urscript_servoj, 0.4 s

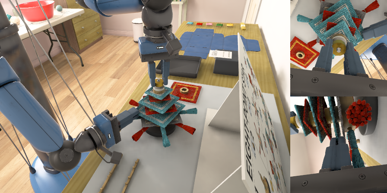R joints 14 8 39 100 -79 135, 469 -93 79, 49 87 0, 0 0 -100, 3. L joints -30 30 71 0 -101 147, 540 -52 184, 0 0 -100, -89 -46 0, 25. Torso joints 816. Base. Camera 664 -502 473, -28 75 -59, 95 31 -6
servoj([0.2517, 0.1322, 0.6777, 1.7511, -1.3821, 2.3612]) # right
rq_move(248) # right
servoj([-0.5281, 0.5227, 1.2377, -0.0029, -1.7624, 2.5722]) # left
rq_move(187) # left
set_torso([0.816])
set_base([0.000, 0.000, 0.0000])

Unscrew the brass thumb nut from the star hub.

rq_move(254) # right
servoj([-0.5270, 0.5251, 1.2432, -0.0004, -1.7704, 2.9641]) # left
rq_move(255) # left
set_base([0.000, 0.000, 0.0002])
